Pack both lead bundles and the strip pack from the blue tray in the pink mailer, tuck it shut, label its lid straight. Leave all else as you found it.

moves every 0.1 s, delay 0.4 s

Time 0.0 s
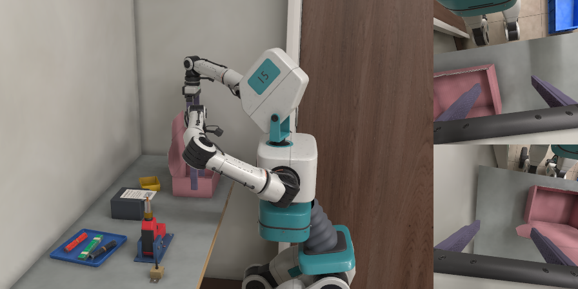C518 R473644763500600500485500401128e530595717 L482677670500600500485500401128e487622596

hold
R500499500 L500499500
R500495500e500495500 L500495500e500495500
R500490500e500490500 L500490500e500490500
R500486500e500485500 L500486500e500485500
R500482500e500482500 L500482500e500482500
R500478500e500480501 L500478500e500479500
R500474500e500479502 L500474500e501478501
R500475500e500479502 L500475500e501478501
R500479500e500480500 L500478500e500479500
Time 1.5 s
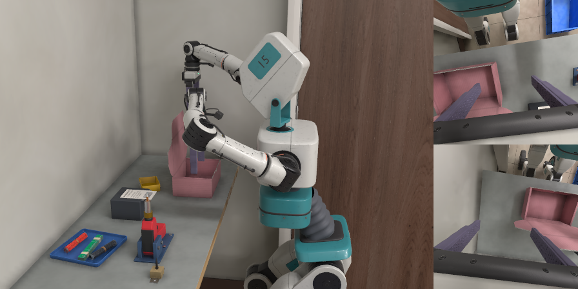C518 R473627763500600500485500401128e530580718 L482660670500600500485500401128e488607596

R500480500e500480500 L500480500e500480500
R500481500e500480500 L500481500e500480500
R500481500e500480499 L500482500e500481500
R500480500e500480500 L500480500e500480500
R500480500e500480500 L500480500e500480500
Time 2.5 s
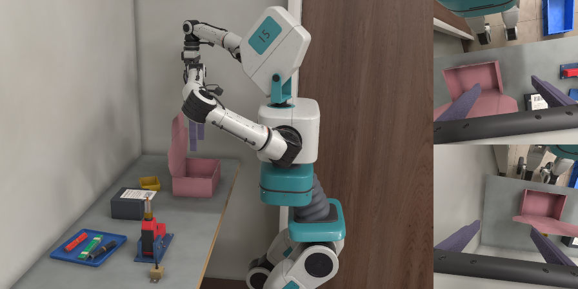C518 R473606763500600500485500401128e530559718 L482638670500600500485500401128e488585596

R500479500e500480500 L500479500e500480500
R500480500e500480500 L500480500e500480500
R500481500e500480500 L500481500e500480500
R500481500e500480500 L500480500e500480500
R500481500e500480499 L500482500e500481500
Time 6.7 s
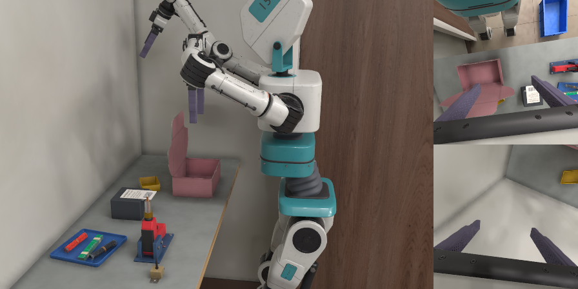C518 R421564761448582524501529404128e501564723 L482614670500600500485500401128e487560596

R492524482503493495500e495512501
R494522486502494496500
R495519488501495496500
R497512491501497497500
R499507495
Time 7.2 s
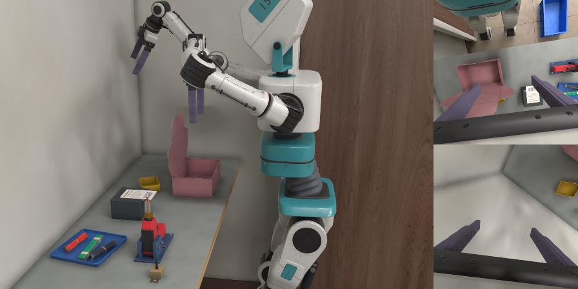C518 R412578747453585523522536410128e498573723 L482614670500600500485500401128e487559596

R500503498500499499500
hold
R500499501
hold
hold
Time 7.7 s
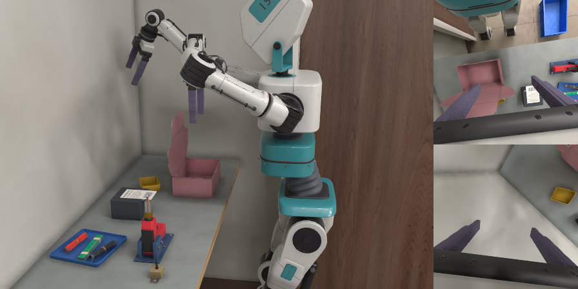C518 R410587741456587522531538413128e497577721 L482614670500600500485500401128e487560596

hold
R499498500500500501500e500503503
R499495500501499502500e498503505
R498492500502498502500
R497489499502497503500
R496487499503496504500e499499503
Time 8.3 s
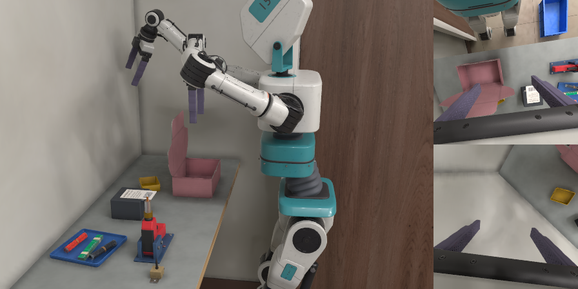C518 R410587741457588522532537413128e497576722 L482614670500600500485500401128e487560596

R495485498504495504500e500499506
R494484498504494504500e501497507
R494482495505493505500e500498506
R495482493506492505500e499499507
R495482491507491504500e501499507
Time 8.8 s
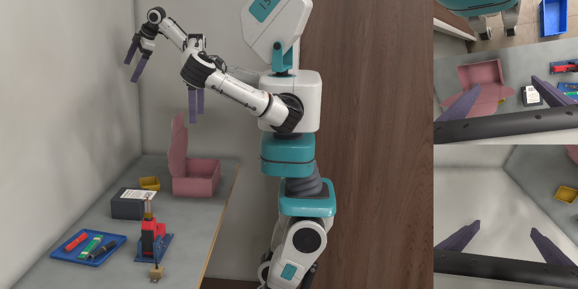C518 R409582741451584523533542416128e497576723 L482614670500600500485500401128e487560596

R494483490508490504500e500497507
R495486488508489503500e500497509
R495490486509488502500e500498510
R496494484510487501500e500499511
R497499483510487499500e501499510
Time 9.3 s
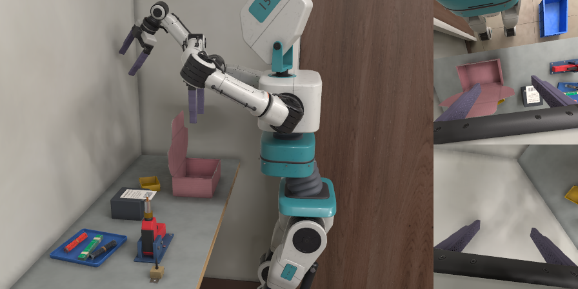C518 R406573738442578524540553426128e497575727 L482614670500600500485500401128e487560596

R497505483510487497500e502498510
R498511483510487496500e501499511
R499519483510486494500e501501512
R500527486510487492500e501500512
R502534489510488489500e502499510
